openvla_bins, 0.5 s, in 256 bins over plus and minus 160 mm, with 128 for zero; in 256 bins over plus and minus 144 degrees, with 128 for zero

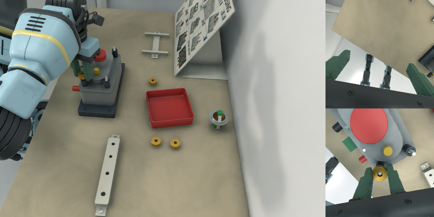R -225 -99 785, -4 65 76, 92 33 -23, 27. L -237 -478 983, -5 67 75, 33 71 -62, 110. Base. Camera 661, 5 -66 -75

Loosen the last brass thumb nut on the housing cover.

128 128 128 130 91 85 0 128 128 128 128 128 128 255 128 128 128
